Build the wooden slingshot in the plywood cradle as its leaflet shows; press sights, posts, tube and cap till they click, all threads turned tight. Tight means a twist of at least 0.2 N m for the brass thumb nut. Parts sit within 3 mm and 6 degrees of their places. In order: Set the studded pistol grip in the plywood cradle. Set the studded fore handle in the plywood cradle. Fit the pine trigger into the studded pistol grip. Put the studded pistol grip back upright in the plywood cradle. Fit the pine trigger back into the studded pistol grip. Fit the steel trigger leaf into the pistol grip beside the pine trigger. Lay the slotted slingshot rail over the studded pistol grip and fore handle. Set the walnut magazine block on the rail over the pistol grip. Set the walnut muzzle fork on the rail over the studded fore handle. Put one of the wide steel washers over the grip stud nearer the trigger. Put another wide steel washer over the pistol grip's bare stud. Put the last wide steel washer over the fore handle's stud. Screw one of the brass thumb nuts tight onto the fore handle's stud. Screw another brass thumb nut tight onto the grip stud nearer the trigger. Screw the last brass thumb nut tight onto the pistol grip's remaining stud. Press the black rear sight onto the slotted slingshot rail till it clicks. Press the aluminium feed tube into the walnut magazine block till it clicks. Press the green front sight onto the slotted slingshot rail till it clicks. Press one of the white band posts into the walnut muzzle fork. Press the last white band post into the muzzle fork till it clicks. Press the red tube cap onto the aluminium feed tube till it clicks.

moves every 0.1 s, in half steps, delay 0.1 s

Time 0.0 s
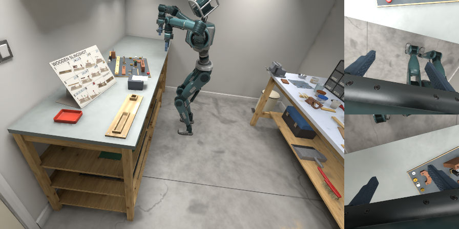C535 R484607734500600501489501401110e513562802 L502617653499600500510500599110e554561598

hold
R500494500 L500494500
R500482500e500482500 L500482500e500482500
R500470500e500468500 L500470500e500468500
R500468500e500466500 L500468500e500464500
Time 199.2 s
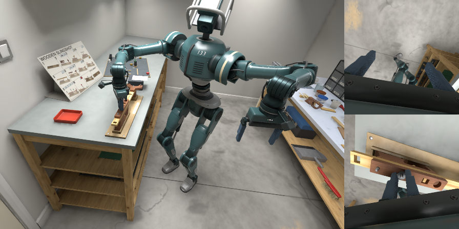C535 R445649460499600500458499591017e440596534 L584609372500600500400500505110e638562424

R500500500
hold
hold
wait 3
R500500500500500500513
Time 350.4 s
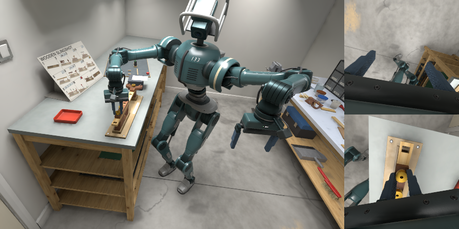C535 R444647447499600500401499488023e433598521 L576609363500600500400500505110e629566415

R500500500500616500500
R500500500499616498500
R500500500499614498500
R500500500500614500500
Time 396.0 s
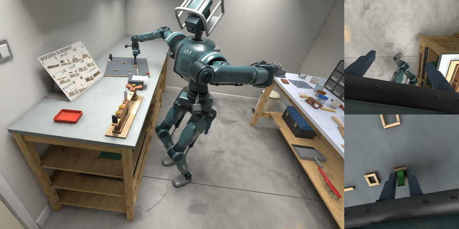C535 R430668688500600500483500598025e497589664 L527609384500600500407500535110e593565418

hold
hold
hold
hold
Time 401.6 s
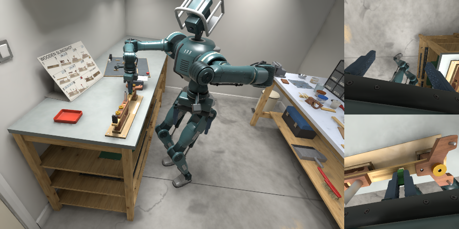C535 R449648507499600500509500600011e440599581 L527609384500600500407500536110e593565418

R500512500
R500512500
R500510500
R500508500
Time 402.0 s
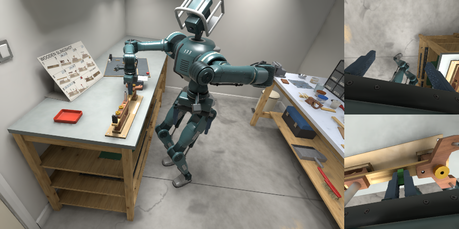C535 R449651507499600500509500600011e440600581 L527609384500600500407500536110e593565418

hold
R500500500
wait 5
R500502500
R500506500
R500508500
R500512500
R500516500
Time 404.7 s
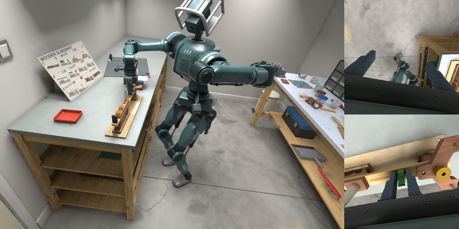C535 R449651507499600500509500600022e440600581 L527609384500600500407500535110e593565418

R500496500
R500486500
R501470502
R501452502
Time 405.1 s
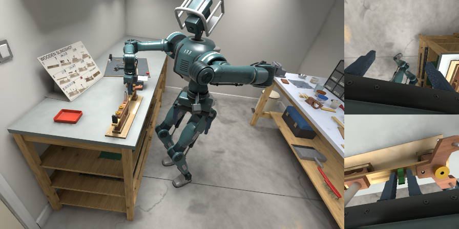C535 R449648507499600500509500600022e440599581 L527609384500600500407500536110e593565418

R500446500
R500454500
R500470500
R500486500
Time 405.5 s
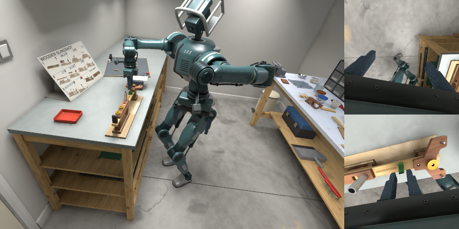C535 R449638507499600500509500600022e439594581 L527609384500600500407500536110e593565418

hold
hold
B499499501
B497496503
B493492506
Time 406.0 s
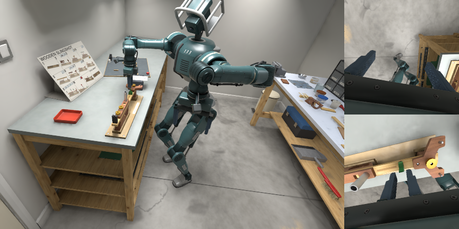C535 R450638507499600500509500600022e440594581 L527609385500600500406500535110e594565419

B489486510
B485481515
B482477519
B479473521
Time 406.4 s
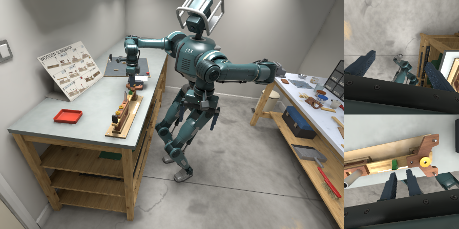C535 R453638512499600500505500600022e440594585 L536609393500600500405500531110e601565430

B476469523
B474466526
B473464528
B472462529
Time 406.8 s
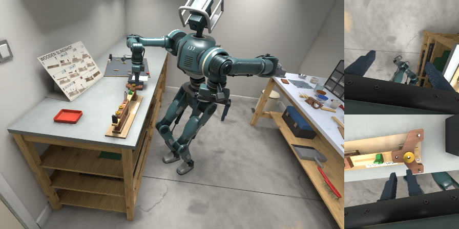C535 R460638522499600500497500600022e441594594 L551609410500600500403500524110e613565451

B471461530
B471461530
B471462529
B472464528
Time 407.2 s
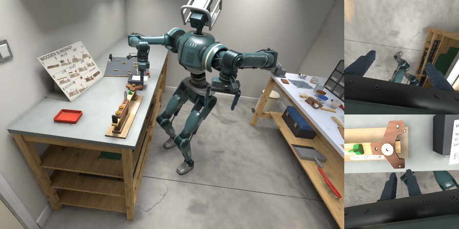C535 R466638535499600500488500599022e441594605 L567609431500600500401500516110e625565477

B473466527
B476468525
B478471522
B481476519
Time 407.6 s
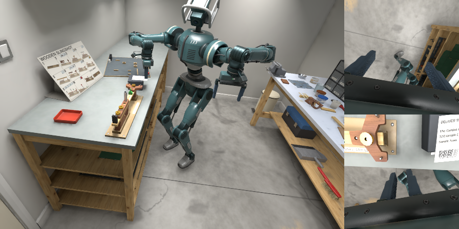C535 R470638545499600500481500598022e440594613 L579609449500600500400500508110e633565499

B484480516
B488485512
B492489508
B496495504
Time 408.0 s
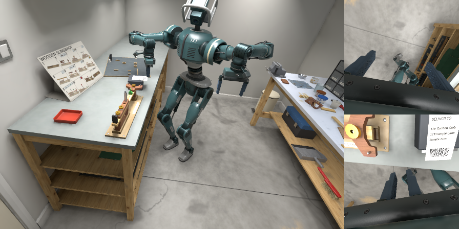C535 R472638551499600500477500597022e440594618 L584609459500600500400500504110e637565511

hold
hold
hold
hold
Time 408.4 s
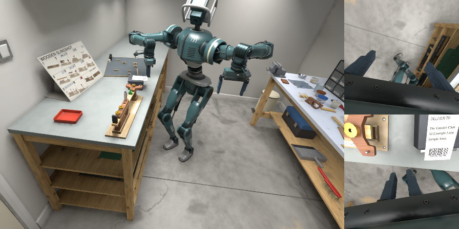C535 R472638551499600500477500597022e440594618 L585609459500600500400500504110e637565512

hold
hold
R498500501500500500514
R491502512500498500500
R480504528500496500500
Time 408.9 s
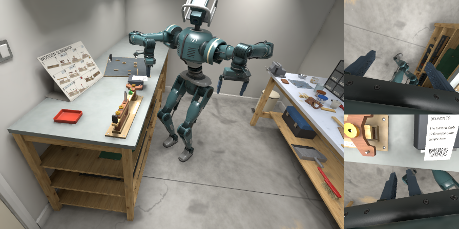C535 R472638551499600500477500597028e439594619 L585609459500600500400500504110e637565512

R463506550500492500500
R448510569500490500500
R439512581500488500500
R435512586500486500500
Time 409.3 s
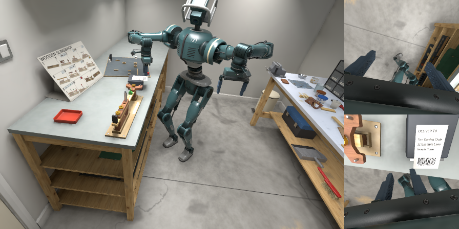C535 R463640563499600500471500596036e434595634 L585609459500600500400500504110e637565512

R434510588500486500500
R432512589500488500500
R433512587502488499500
R433512587503486501500
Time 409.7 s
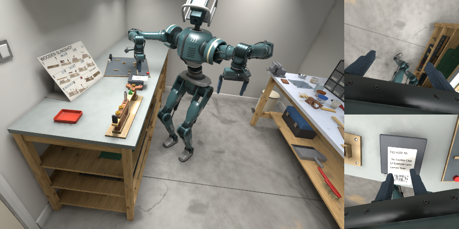C535 R449642582499600499462501593036e433596657 L585609459500600500400500504110e637565512

R434512588501486502500
R432512589500486500500
R432512589500486500500
R434512588500486500500
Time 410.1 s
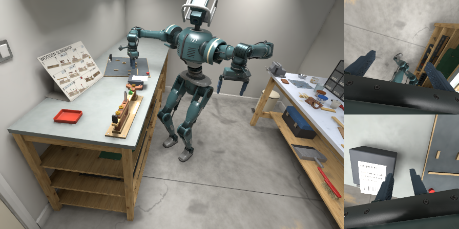C535 R435645600500600500453500588036e438596678 L585609459500600500400500504110e637565512

R433510587501486502500
R433512587501486502500
R432512589500486500500
R432512589500488500500
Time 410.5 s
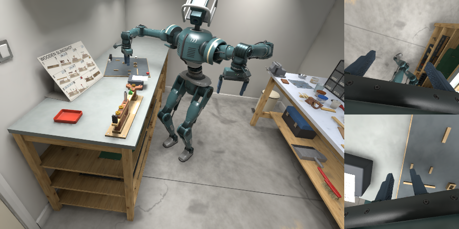C535 R420647619500600500444500583036e445594692 L585609459500600500400500504110e637565512

R433510587500488500500
R433512587501486502500
R434512588501486502500
R434512588500486500500
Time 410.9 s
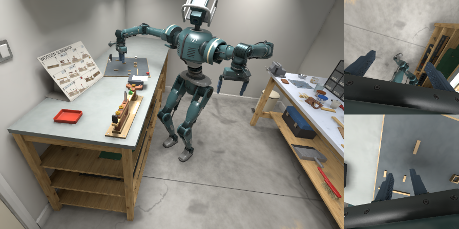C535 R406650638500600500436500577036e451592700 L585609459500600500400500504110e637565512

R431512588500486500500
R431512588501486502500
R433512587501486502500
R434510588501486502500
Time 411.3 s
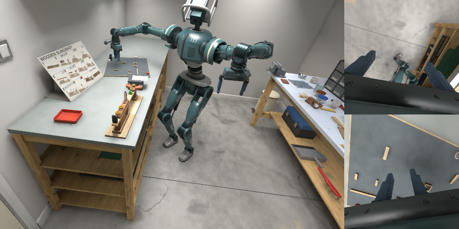C535 R392652657500600500429500570036e452592702 L585609459500600500400500504110e637565512

R433512587500486500500
R433512587500486500500
R435512583501486502500
R442512574501488502500e471506464
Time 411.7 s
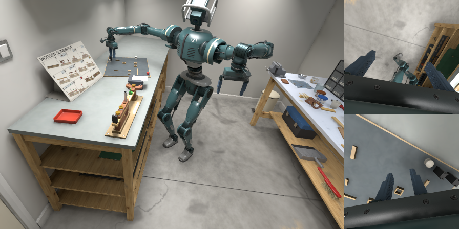C535 R378655676501600500422501563036e448594697 L585609459500600500400500504110e637565512

R457508556501490502500
R470504536
R485504518501496502500
hold
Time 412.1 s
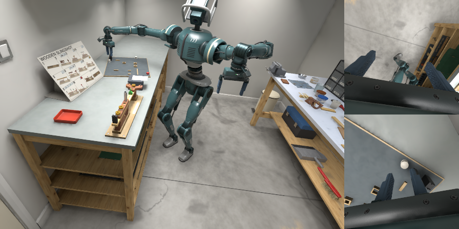C535 R370656686500600500419500558036e444595691 L585609459500600500400500504110e637565512

hold
hold
R496512498
R492526495
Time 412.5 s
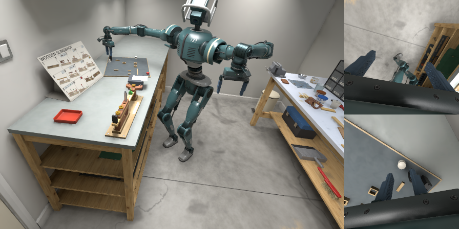C535 R369656687500600500418500558036e444595690 L585609459500600500400500504110e637565512

R494536494
R498540497
R500540500
R500540500
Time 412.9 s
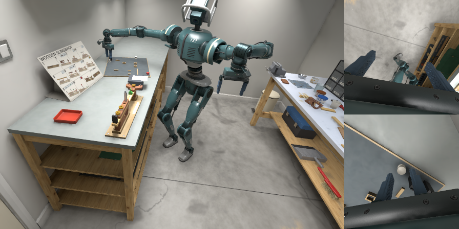C535 R368664686500600500418500558036e443598688 L585609459500600500400500504110e637565512

R500536500
R498530501
R499518498
hold
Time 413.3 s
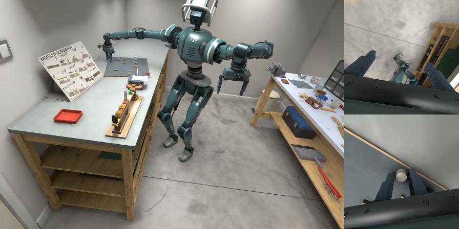C535 R368671686500600500418500558036e442601686 L585609459500600500400500504110e637565512

hold
R501498502500500500474
hold
hold
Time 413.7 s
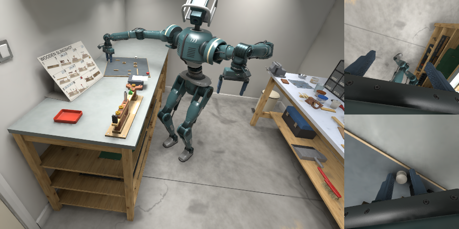C535 R368671686500600500418500558026e442601686 L585609459500600500400500504110e637565512

hold
hold
hold
R500486500
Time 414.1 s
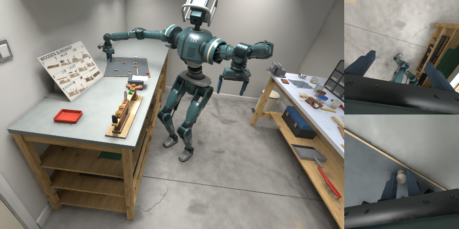C535 R368671686500600500418500558020e442601686 L585609459500600500400500504110e637565512

R500466500
R500440500
R502424496
R509424483
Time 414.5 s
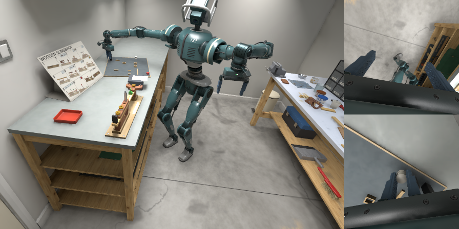C535 R368660686500600500418500558020e443596689 L585609459500600500400500504110e637565512

R520438463
R532460437
R541480417
R546490405
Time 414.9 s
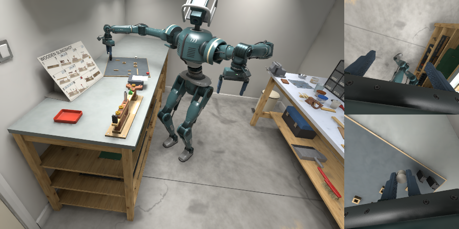C535 R374651674499600500418499558020e447593695 L585609459500600500400500504110e637565512

R548492401
R548492401499500498500
R548492401
R548492401
